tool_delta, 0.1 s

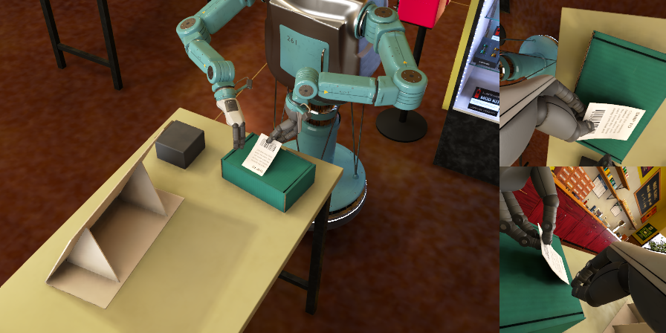R -41 1260 1352, 7 95 -30, 23 -31 -92, 0, tips 15 42 123, 22 51 125, 4 50 125. L 57 1251 1356, -77 59 -25, -47 -78 -41, 0, tips 15 -39 124, 20 -51 125, 4 -50 125. Base. Camera 1385, 0 71 71, 100 1 0

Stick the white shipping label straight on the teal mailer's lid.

R512514508t501502499i499498499m500500500 L501484506t500495499i500504499m499502499 B500500500
